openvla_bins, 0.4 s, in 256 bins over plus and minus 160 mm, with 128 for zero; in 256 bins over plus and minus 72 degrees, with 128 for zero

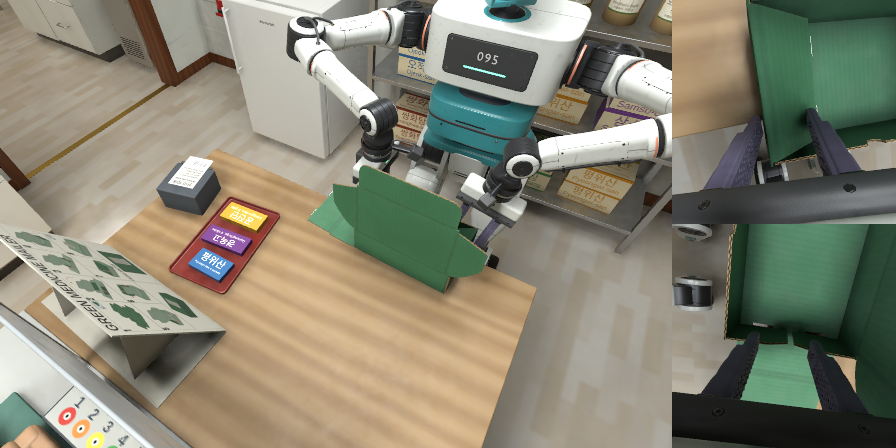R 96 -49 989, 4 63 77, -55 66 -51, 59. L 298 38 943, -20 63 75, -83 -52 21, 54. Base. Camera 1620, -4 -63 -77

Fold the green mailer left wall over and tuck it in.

128 128 128 128 128 128 119 134 136 131 113 146 113 76 128 128 128
